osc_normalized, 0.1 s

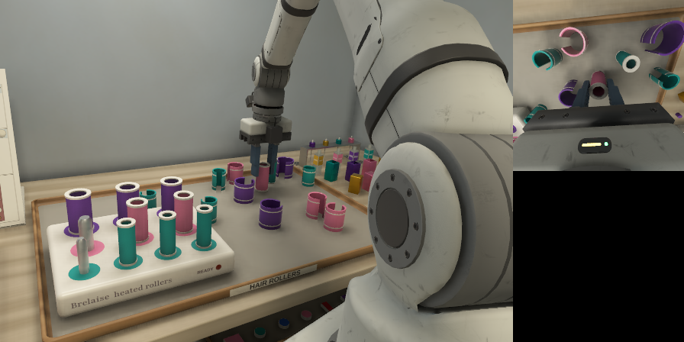R 599 -313 61, 1 0 -100, -19 -98 0, 31. Camera -19 276 376, 69 -63 -35, -66 -75 7

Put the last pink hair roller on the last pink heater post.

[-0.007, 0.031, 0.107, 0.000, 0.000, 0.000, 0.56]
